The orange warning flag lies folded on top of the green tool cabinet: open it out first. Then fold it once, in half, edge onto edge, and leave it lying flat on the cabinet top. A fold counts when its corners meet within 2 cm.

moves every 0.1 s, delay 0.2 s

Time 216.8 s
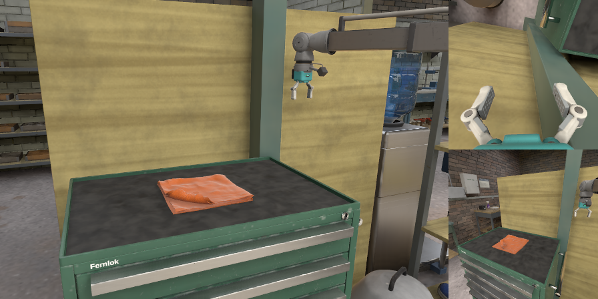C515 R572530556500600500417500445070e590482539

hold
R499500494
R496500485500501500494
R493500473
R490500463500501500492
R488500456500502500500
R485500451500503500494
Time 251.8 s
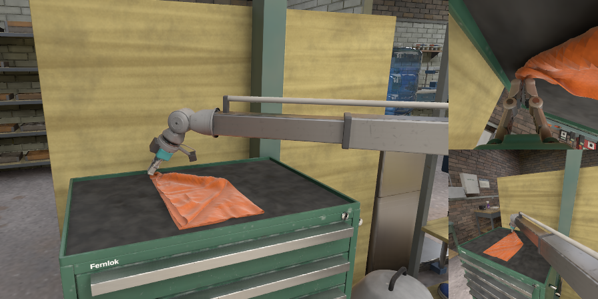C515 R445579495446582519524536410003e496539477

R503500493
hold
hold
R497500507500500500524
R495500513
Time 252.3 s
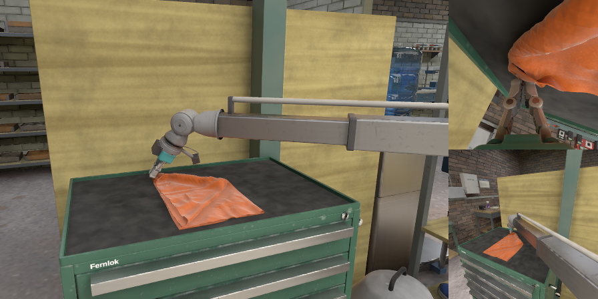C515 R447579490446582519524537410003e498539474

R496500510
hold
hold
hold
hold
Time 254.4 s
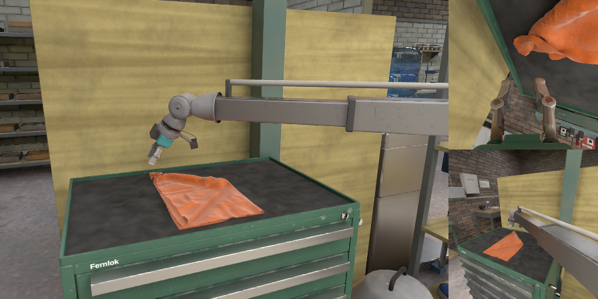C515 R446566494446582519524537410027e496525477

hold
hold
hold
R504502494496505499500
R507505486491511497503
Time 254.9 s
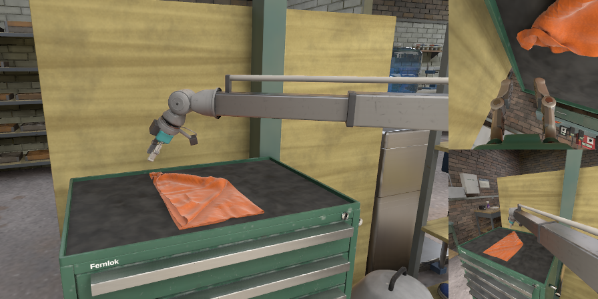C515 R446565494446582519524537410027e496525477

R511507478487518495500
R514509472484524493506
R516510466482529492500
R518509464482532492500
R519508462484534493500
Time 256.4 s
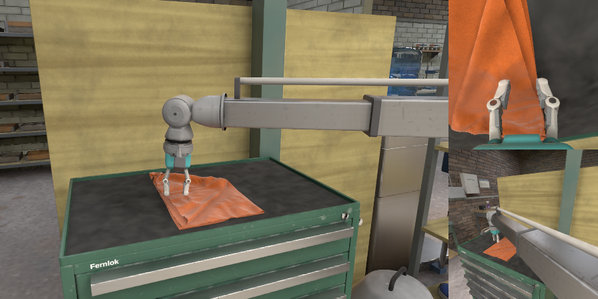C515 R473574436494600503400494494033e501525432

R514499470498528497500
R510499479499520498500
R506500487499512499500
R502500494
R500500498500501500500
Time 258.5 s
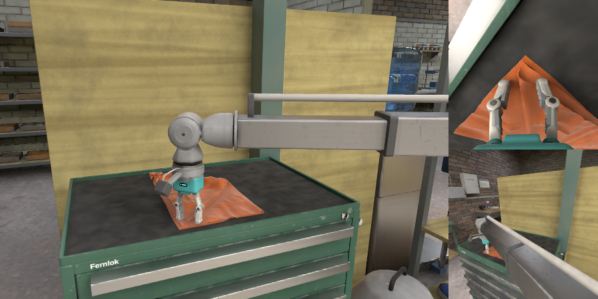C515 R480581420500600500408500540033e506532418

hold
hold
hold
hold
hold
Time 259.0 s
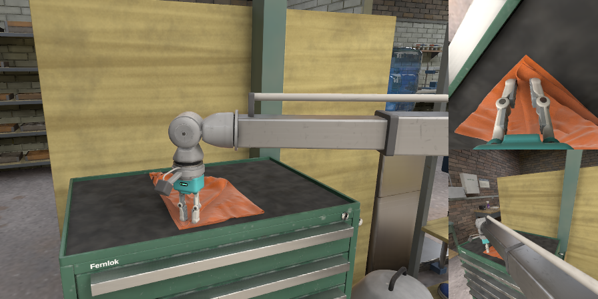C515 R480581420500600500408500540008e506532418

hold
hold
hold
hold
R500495500e500495500
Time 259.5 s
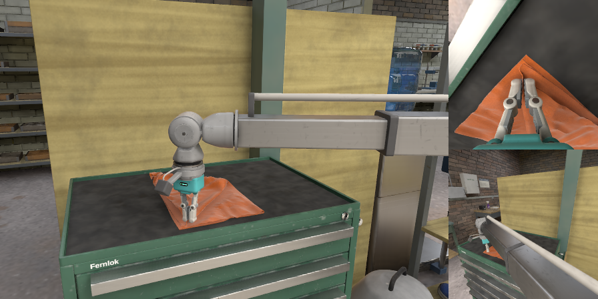C515 R480581420500600500408500540002e506532418

R500487500e500487500
R500479500e500481500
R500473500e500478500
R500471500e500478500
R500471500e500478500
R500472500e500479500
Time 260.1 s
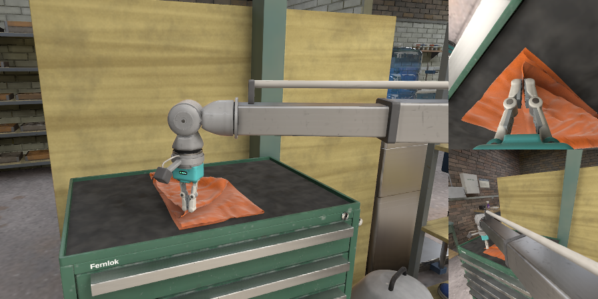C515 R480572420500600500408500540002e506522418

R500472500e500479500
R500475500e500479500
R500483500e500483500
hold
hold
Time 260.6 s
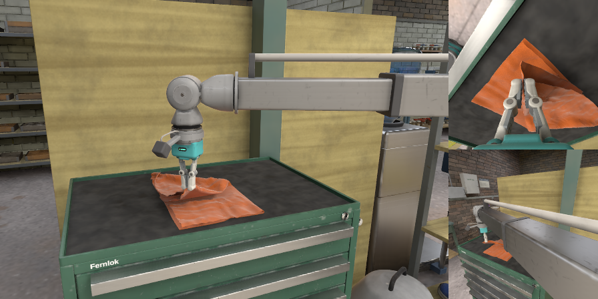C515 R480560420500600500408500540002e506510418

hold
hold
R501499500
hold
hold
hold
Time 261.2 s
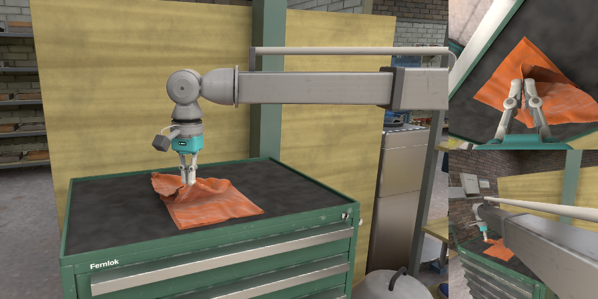C515 R480559420500600500408500540002e506510418

R495500507
R489500517
R483500527
R480500534500499501500
R480500540500498502500
R481500543501497502500
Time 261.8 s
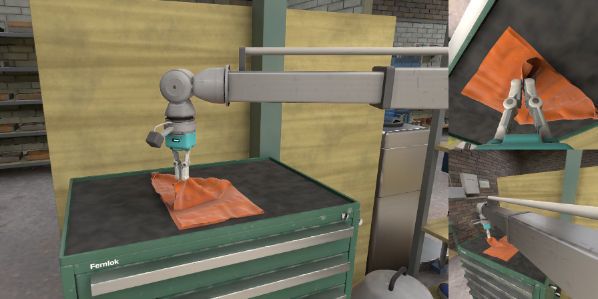C515 R474559431499600500408499539002e499510428

R482500544502497503500
R483500544502497503500
R485499545501496503500
R486499545501495504500
R487499546502495504500
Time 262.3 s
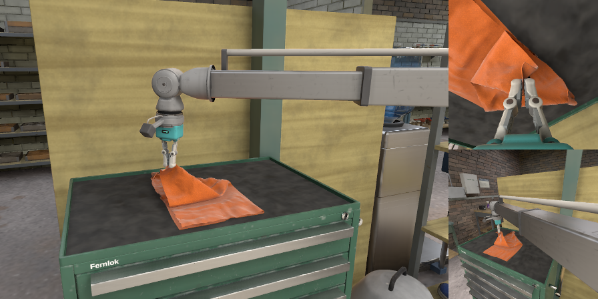C515 R464559456495600502406494533002e492510450

R488499546503495504500
R489498546503494506500
R491498546504493508500
R495497547505492509500
R500496547505492508500
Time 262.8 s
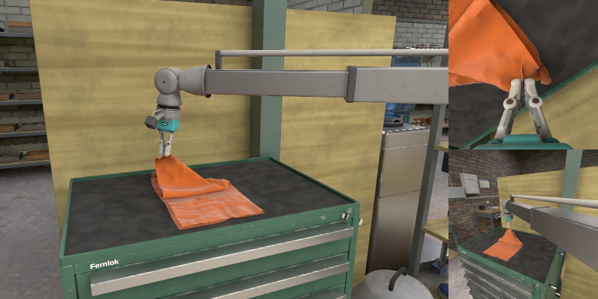C515 R458558481484598506404483522002e490510472

R509496544505490506500
R519497541504489503500
R529500535502489497500
R535503532500489491500
R537504529498490487500
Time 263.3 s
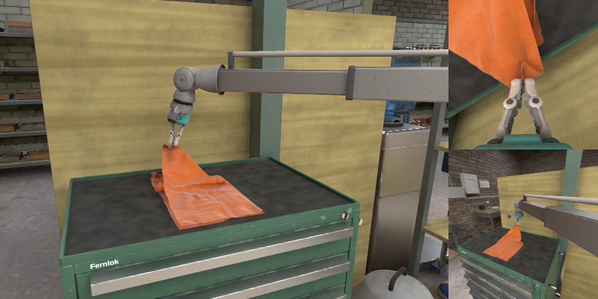C515 R464557503474596509404474504002e499510488

R539504528497490486500
R539502527497491488500
R540501527498492491500
R540500525499492494500
R541500523500492497500
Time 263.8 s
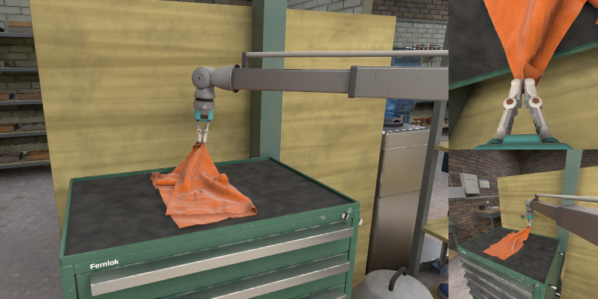C515 R485559519494600502401494486002e509510506

R543500521500493498500
R544500519500493499500
R544500516500494499500
R544500514500495499500
R540500512500495499500
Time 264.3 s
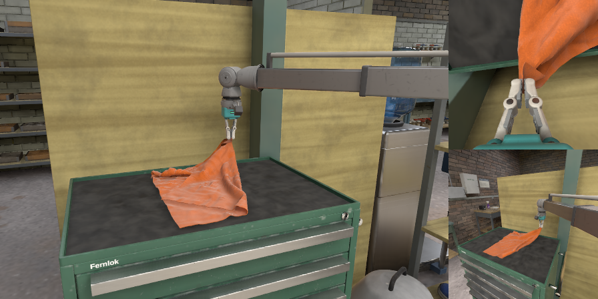C515 R511559532499600501404499471002e534510519

R534500509500496499500
R525500505500498499500
R516500503
R507500501500499500500
hold
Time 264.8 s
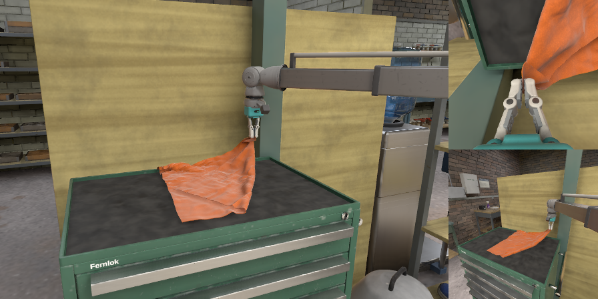C515 R528559536500600500406500466002e549510522

hold
hold
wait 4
R500502500
R500508500e499508501
R500516500e499516500
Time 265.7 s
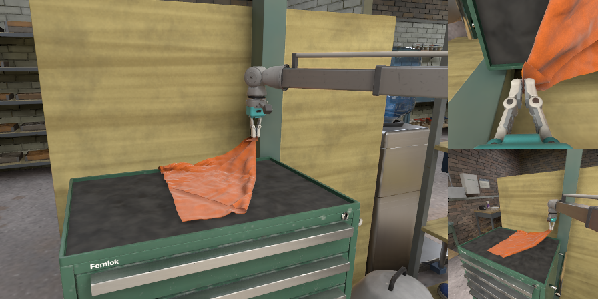C515 R528559536500600500406500465002e550510522

R500523500e499520500
R500527500e499522500
R500529500e499522500
R500528500e500521500
R500528500e500521500
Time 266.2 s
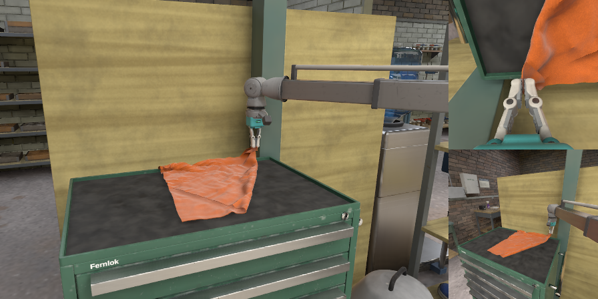C515 R528569536500600500406500465002e550519522

R500524500e500521500
R500517500e500518500
hold
hold
hold
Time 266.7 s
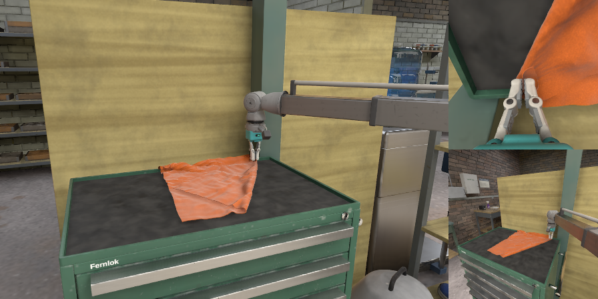C515 R528580536500600500406500465002e550531522

hold
R509500502
R517500505
R518500505
R513500504
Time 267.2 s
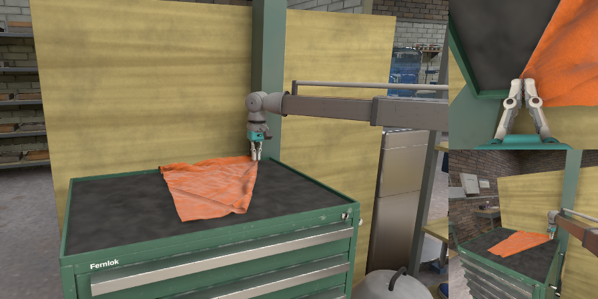C515 R532579537500600500406500465002e553531523

R507500502
hold
hold
hold
R500499500500500500526
hold
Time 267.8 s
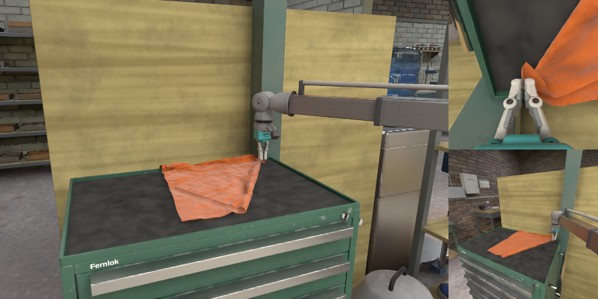C515 R535580538500600500406500465002e556531523

hold
hold
hold
hold
hold
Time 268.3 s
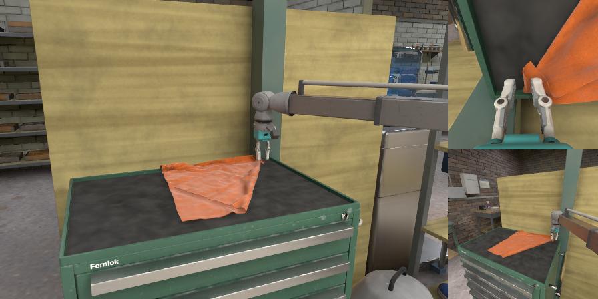C515 R535579538500600500406500465028e556531523

hold
R500498500
R500491500e500491500
R500483500e500483500
R501478500e500479500
R501481500e500481500
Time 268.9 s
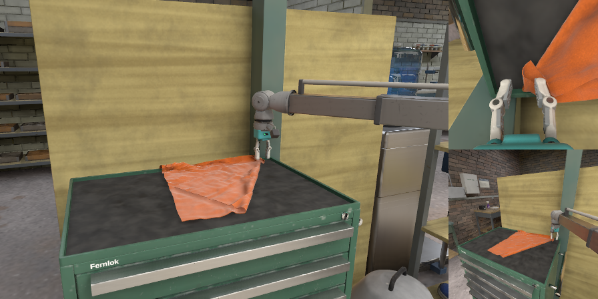C515 R535577538500600500406500465028e556527524

R500488500e499488500
hold
hold
hold
hold
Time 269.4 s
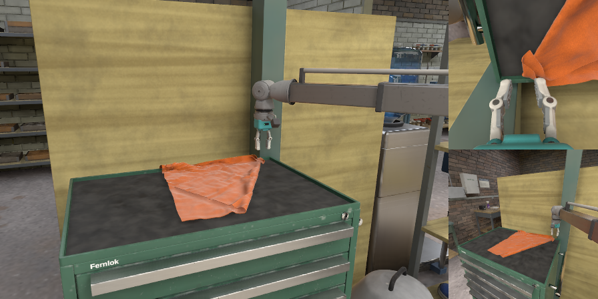C515 R535570538500600500406500465028e556521524

R494499493500501500500
R486499486500502500500
R478500479500503500500
R472500474500504500500
R467500469500504500500
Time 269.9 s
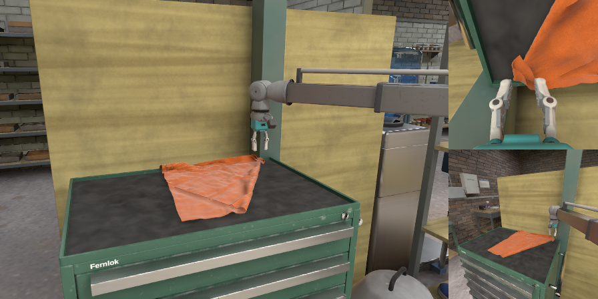C515 R531570534500600500406500467028e554521521

R465499466500504500500
R464499465500505500500
R463500466500505500500
R463500466500504500500
R464500465500504500500
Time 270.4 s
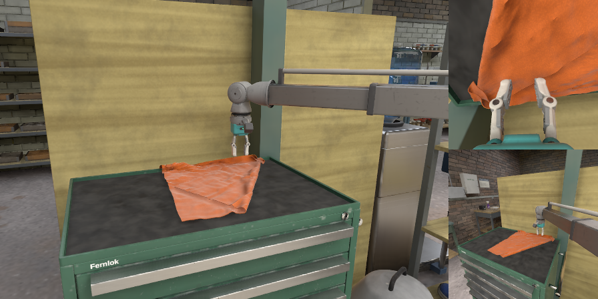C515 R510570514500600501403500476028e532521503

R464499465499505501500
R464499466499505501500
R464500466500505500500
R464500465500505500500
R464500466500504500500
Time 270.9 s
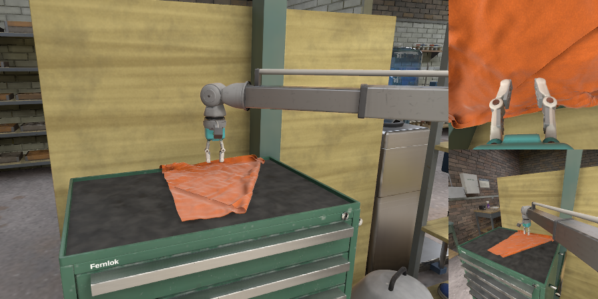C515 R491570497500600500401500484028e517521490

R465499467500504500500
R469499470500504501500
R475499475500503501500
R483500483500502500500
R489500490500502500500
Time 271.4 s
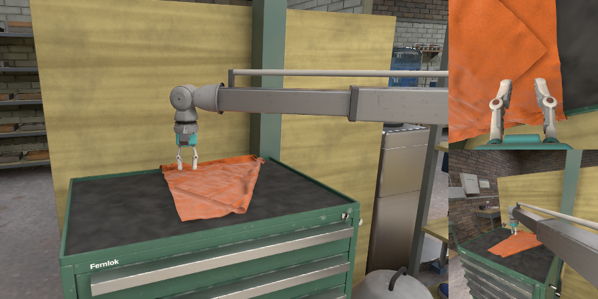C515 R471570478500600501400500493028e496521471

R495500496
hold
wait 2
R500505500e500505501
R500512500e500513501
R500517500e500517501
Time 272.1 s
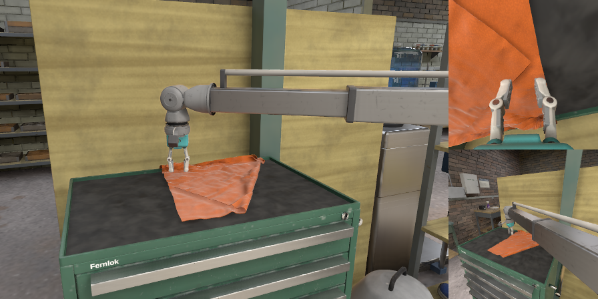C515 R468570476500600501400500494028e493521469

R500515500e500515501
hold
hold
hold
hold
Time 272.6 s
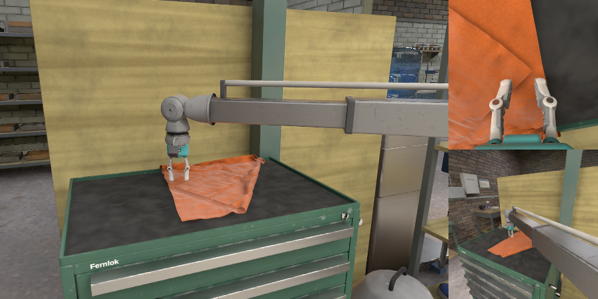C515 R468577476500600500400500494028e493528469

hold
R503500499
R506500499
hold
hold
hold
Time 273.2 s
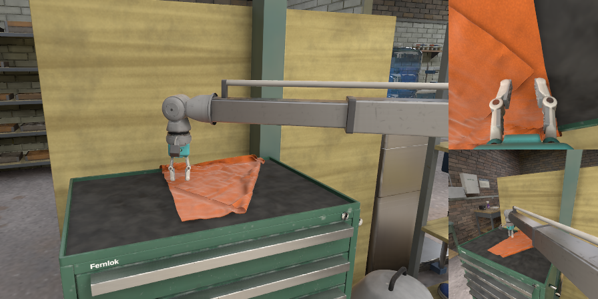C515 R470576475500600501400500494028e494528469

R500502500
R501508500e500508501
R500513500e500513501
R500512500e500512500
R500506500e500507500
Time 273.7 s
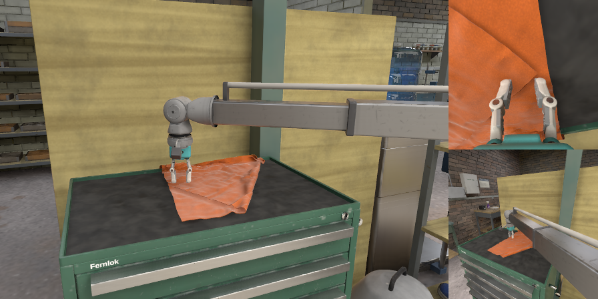C515 R470580476500600500400500494028e494531469

hold
hold
hold
R500500500500500500490
R500500500500500500490
R500500500500500500490
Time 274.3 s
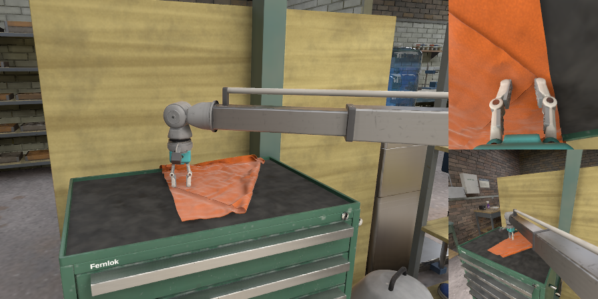C515 R470581476500600500400500494028e494532469

R500500500500500500490
R500500499500500500491
R500500499500500500493
R500500500500500500495
hold
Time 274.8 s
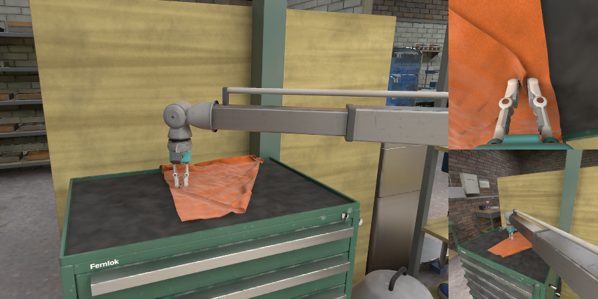C515 R470581475500600500400500494007e494532469

hold
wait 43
R500498500
R500492500e500492500
R501483500e500484500
R501476500e500479500
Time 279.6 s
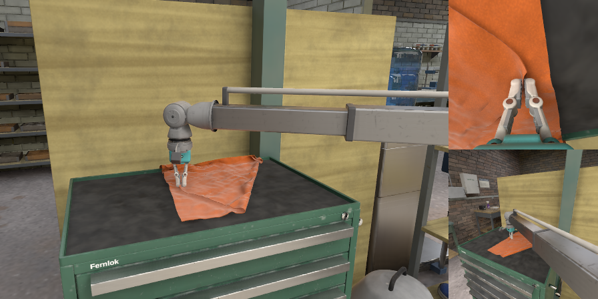C515 R470581476500600500400500494003e494532469

R500474500e500478500
R500477500e500478500
R500483500e500484500
hold
hold
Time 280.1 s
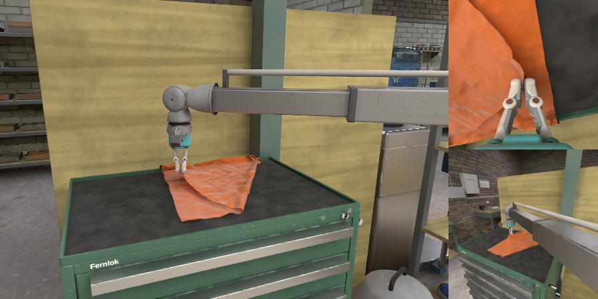C515 R470569476500600500400500494003e494521469

hold
hold
hold
R502500499
R509500497500501500500
R519499494500503500500
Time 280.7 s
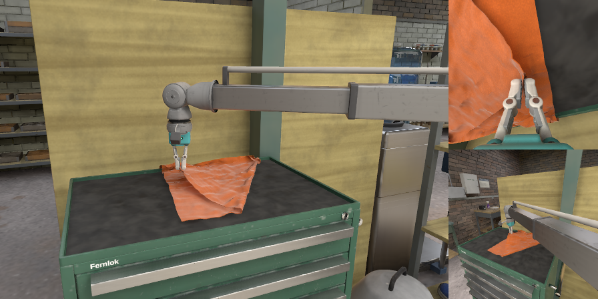C515 R470568476500600500400500494003e495520469

R531499491500504500500
R540499489500506500500
R547499487500507500500
R550500486500507500500
R551500486500508500500
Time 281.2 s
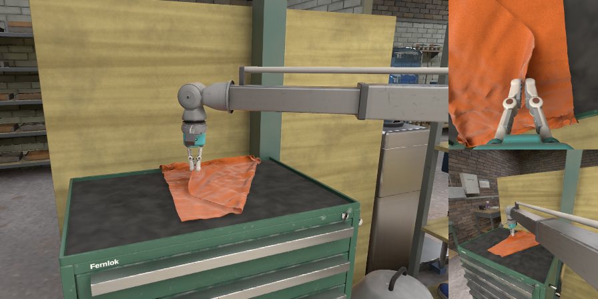C515 R483568472500600500400500501003e507520465

R552500486500508500500
R552500486500508500500
R551500487499508500500
R551500487499508500500
R552500487500508499500
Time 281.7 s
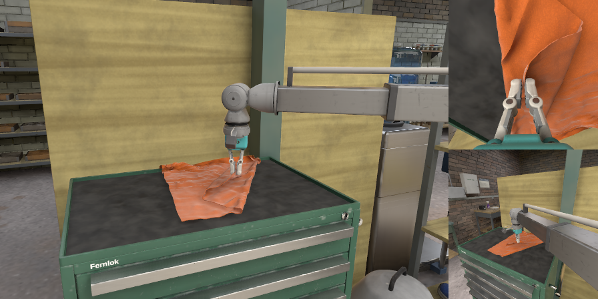C515 R514568463499600501401499517003e541520455

R552500488500509499500
R551500488500509500500
R551500488500509500500
R551500488500509500500
R544500490500507500500
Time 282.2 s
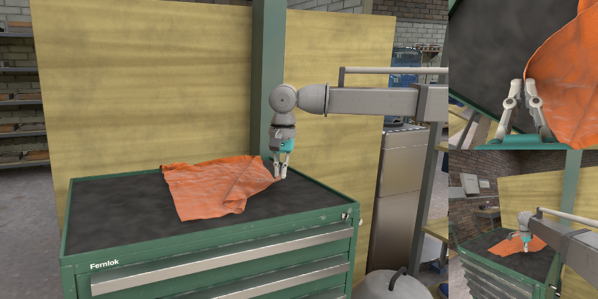C515 R539568456500600500405500531003e564520450

R536500493500506500500
R525500495500505499500
R516500497500503499500
R507500498
hold
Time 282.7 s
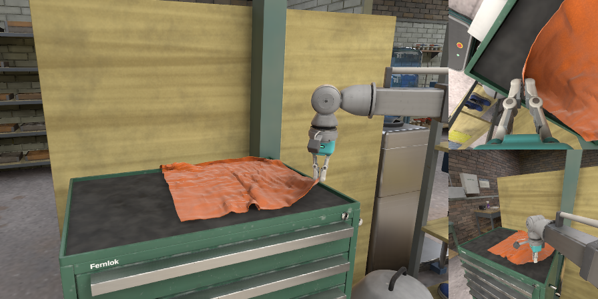C515 R562568451500600500410500544003e587520444

hold
hold
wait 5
R500502501
R500509501e501509501
R500517500e501517500
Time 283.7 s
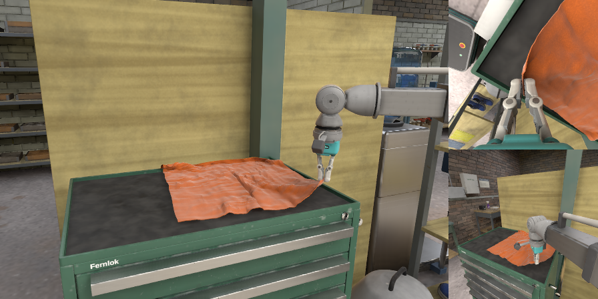C515 R563568451500600500410500545003e588520444

R500522499e501521500
R500523500e501522500
R500518500e501519500
R500510500e501510500
hold
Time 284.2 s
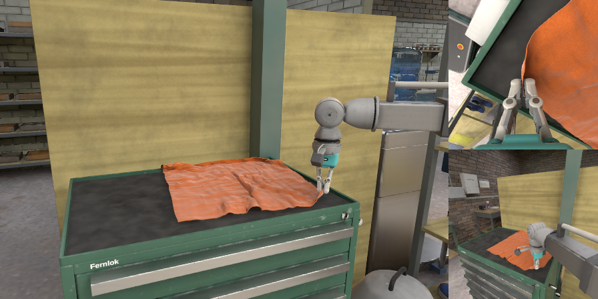C515 R563578451500600500411500545003e588530444

hold
hold
hold
R500500500500500500519
hold
hold
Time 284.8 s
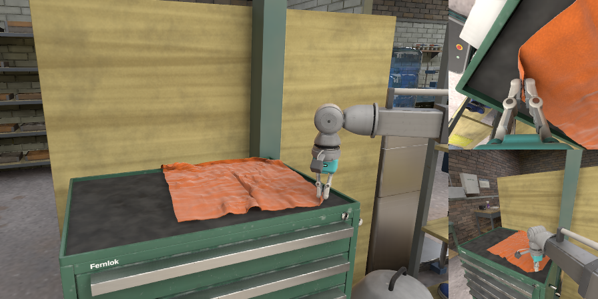C515 R563580451500600500410500545003e588531444

hold
hold
hold
hold
hold
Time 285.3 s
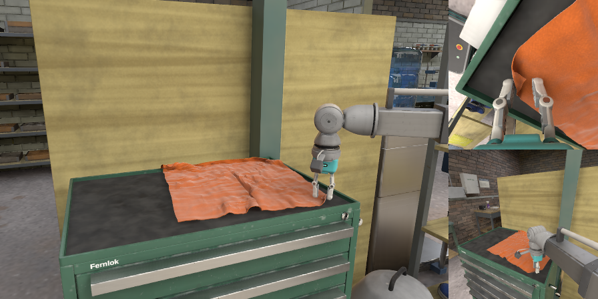C515 R563580451500600500410500545022e588531444

R500499500
R500494500e501494500
R500487500e501487500
R501482500e501482500
R501483500e501484500
R500490500e500490500
hold
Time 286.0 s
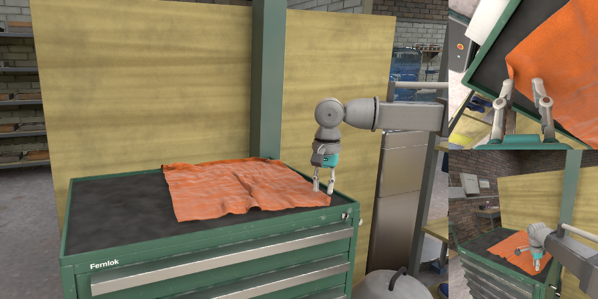C515 R563575451500600500410500545022e588526444

hold
hold
hold
R491500498500498500500
R481500495500495500497
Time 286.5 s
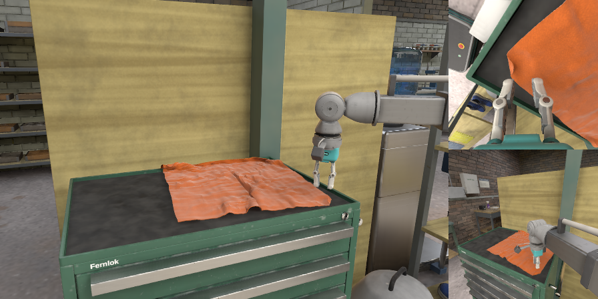C515 R563573451500600500410500545022e588524444

R471500491500492500500
R463500489500490500495
R456500487500488500500
R453500487500487500497
R452500486500487500500
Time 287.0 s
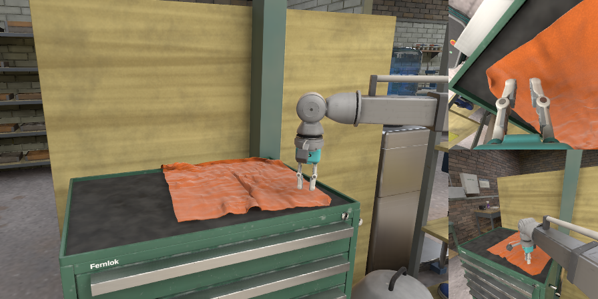C515 R546573446500600500405500530016e571524440

R453500486500487500497
R452500486500487500500
R452500486499487501500
R452500486499487501500
R453500486500487500497
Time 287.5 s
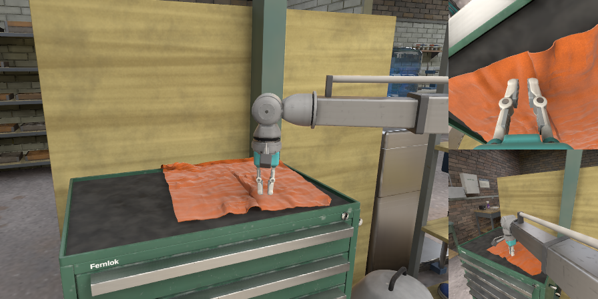C515 R522573439501600501400500507011e549524435

R452500486500488500500
R452500486500488500500
R452500486500487500500
R453500486500487500495
R459500489500489501500
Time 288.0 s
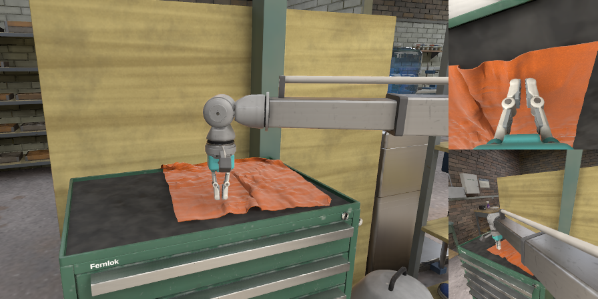C515 R492573431501600500402501480006e517524428

R467500491500491501500
R478500493500494500500
R486500495500496500500
R494500498
R499499500
